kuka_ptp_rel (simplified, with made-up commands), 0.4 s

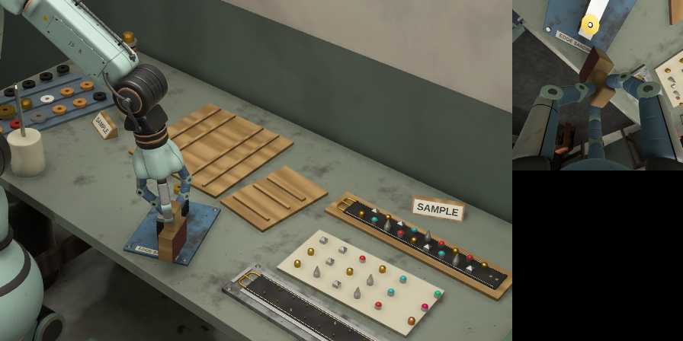R joints 68 -4 126 14 44 -5, 144 -346 140, 6 -17 -98, 33 -93 18, 24, tips 0 -12 143, 23 8 145, -23 7 145. Torso joints 147. Base. Camera -756 -1235 1133, 65 49 -58, 62 -78 2

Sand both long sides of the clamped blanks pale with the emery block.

PTP_REL {A1 -10.83, A2 1.65, A3 0.29, A4 -4.05, A5 -2.62, A6 13.07}
GRIP(8.1)
